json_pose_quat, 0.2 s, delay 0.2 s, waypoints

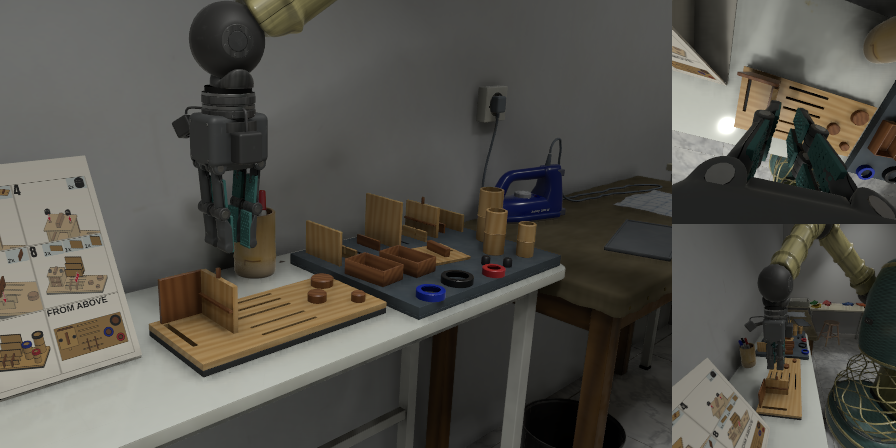R 657 271 132, 0 1 -100, -11 -99 -1, 20. Camera 20 766 377, 65 -71 -28, -73 -68 2
{"arm": {"position": [0.657, 0.271, 0.132], "rotation": [0.005, -0.998, 0.055, -0.001], "gripper": 0.020}}

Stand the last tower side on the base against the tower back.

{"arm": {"position": [0.661, 0.223, 0.136], "rotation": [0.002, -0.999, 0.054, 0.001]}}
